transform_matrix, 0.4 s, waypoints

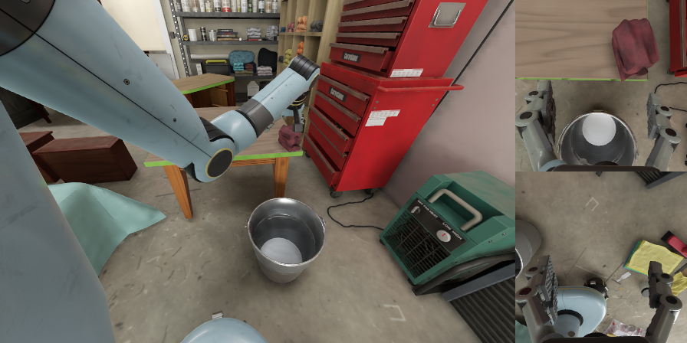R 628 -241 607, 0 0 -100, 0 -100 0, 104. L 636 432 599, 30 42 -85, 79 -61 -2, 104. Head 46 39. Camera 147 62 876, 54 56 -63, 72 -69 0
right matrix: 1.000 0.000 -0.001 0.628 0.000 -1.000 0.000 -0.241 -0.001 0.000 -1.000 0.607; gripper: 0.104
left matrix: 0.533 0.789 0.304 0.636 0.667 -0.613 0.424 0.432 0.521 -0.024 -0.853 0.599; gripper: 0.104
head: 0.803 0.680

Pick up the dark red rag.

right matrix: 1.000 0.000 -0.001 0.628 0.000 -1.000 -0.001 -0.241 -0.001 0.001 -1.000 0.566
left matrix: 0.534 0.790 0.302 0.636 0.667 -0.613 0.424 0.433 0.520 -0.025 -0.854 0.599
head: 0.801 0.683
